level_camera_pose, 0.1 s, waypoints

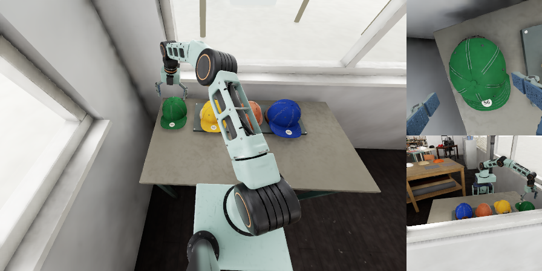R -193 586 650, -15 99 1, 99 15 -3, 138. Base. Camera 731, 0 85 53, 100 0 0
R452646412485599501599515497138 B500500500

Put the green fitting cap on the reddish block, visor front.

R452649412484599501599516497137
